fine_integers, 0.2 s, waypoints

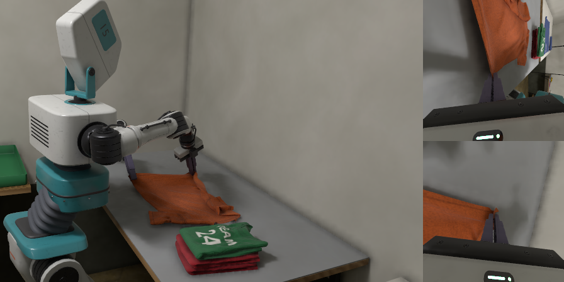R 653 109 51, 40 23 -89, 92 -4 40, 4. L 376 167 50, -12 -73 -67, -11 -66 74, 3. Base. Camera -509 -1384 725, 62 74 -27, 78 -63 8
65293,10930,5143,20626,20903,6929,387,37617,16715,4955,23001,-1880,-777,257,0,0,0

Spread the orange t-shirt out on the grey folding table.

65501,12315,3515,20642,20836,6656,535,37776,18115,3393,23037,-1848,-785,21,0,0,0
